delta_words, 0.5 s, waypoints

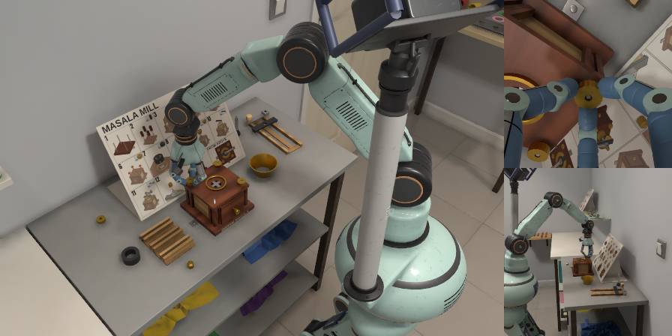R -160 930 942, 0 100 0, -77 0 64, 19, tips 0 -18 146, 16 9 146, -13 8 146. Base. Camera 1049, 1 68 73, 100 -2 0

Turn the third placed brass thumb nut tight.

R right 2 near 1 cw 67 close 15t500514493i479489488m516491490 B500500500
